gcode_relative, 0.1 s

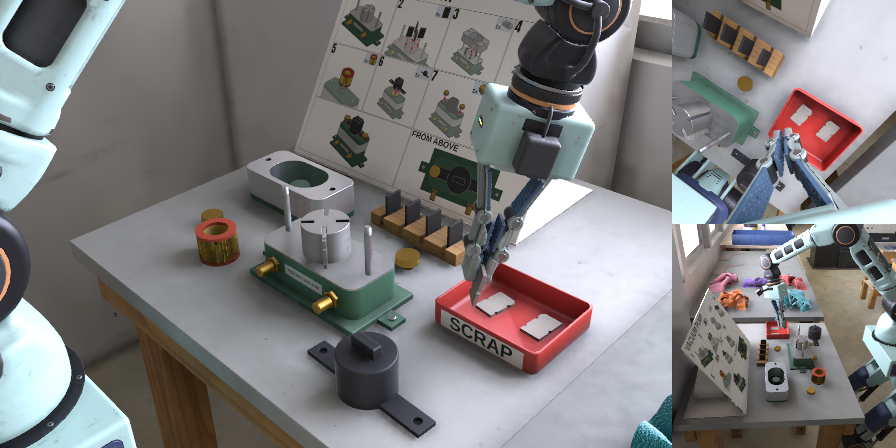R 480 -160 74, -18 18 -97, 69 -68 -25, 3. Camera -55 -538 513, 57 64 -51, 73 -68 -5

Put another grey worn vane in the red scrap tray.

G91 G1 X1.5 Y-5.9 Z-9.5 A0.3 B0.5 C0.4 S0.0
